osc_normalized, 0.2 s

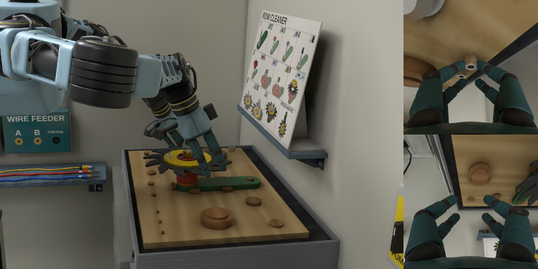R 449 -198 178, 42 0 -91, 0 100 0, 42, tips 19 -29 131, 19 29 131, -19 28 131, -19 -29 131. L 465 330 44, 45 24 -86, -47 88 0, 16, tips 19 16 131, 19 -16 131, -19 -15 131, -19 16 130. Base. Camera 217 -1198 563, 19 93 -30, 98 -19 4

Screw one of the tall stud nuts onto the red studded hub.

[0.000, 0.000, 0.000, 0.000, 0.000, 0.000, 0.26, 0.000, 0.000, 0.000, 0.000, 0.000, 0.000, 0.000, 0.000, 0.000, 0.000, 0.000, 0.000, 0.000, 0.000, 0.000, 0.000, 0.000, 0.000, 0.65, 0.000, 0.028, -0.002, 0.000, -0.025, 0.002, 0.000, 0.022, -0.003, 0.000, -0.013, 0.001, 0.000, 0.000, 0.000]
